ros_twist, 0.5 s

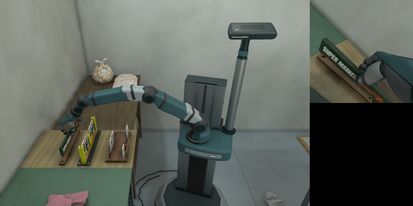R 321 -706 956, 0 0 -100, 33 -94 0, 9, tips 16 34 125, 22 59 126, 4 58 126. Base. Camera 1177 106 1803, -81 -27 -52, -31 95 -1

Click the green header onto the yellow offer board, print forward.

twist: {linear: {x: -0.044, y: 0.139, z: 0.142}, angular: {x: 0.01, y: 0.00, z: 0.00}}
gripper: {position: 0.000}
thumb: {thumb_x: 0.000, thumb_y: 0.000, thumb_z: 0.000}
index: {index_x: 0.000, index_y: 0.000, index_z: 0.000}
middle: {middle_x: 0.000, middle_y: 0.000, middle_z: 0.000}
cmd_vel: {linear: {x: 0.000, y: 0.000}, angular: {z: 0.000}}
